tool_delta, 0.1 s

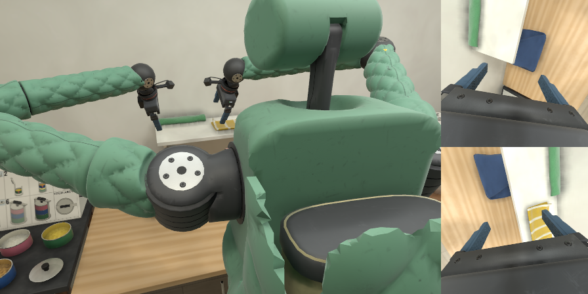R -12 319 1099, -30 84 46, -21 -53 82, 110. L -259 320 1036, 3 84 55, 22 53 -82, 108. Base. Camera 850, -1 41 91, 100 2 0

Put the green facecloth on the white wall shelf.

done
